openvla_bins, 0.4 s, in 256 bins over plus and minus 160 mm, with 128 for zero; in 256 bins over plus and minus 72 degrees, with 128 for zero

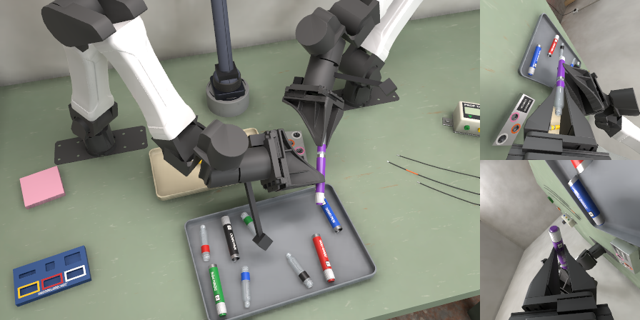R 135 36 755, 94 -13 31, -28 19 94, 14. L 149 -34 771, -28 96 -4, -64 -22 -74, 14. Camera 714, -1 -62 -78

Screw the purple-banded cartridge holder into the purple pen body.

128 128 128 128 128 128 15 128 129 129 128 128 128 135
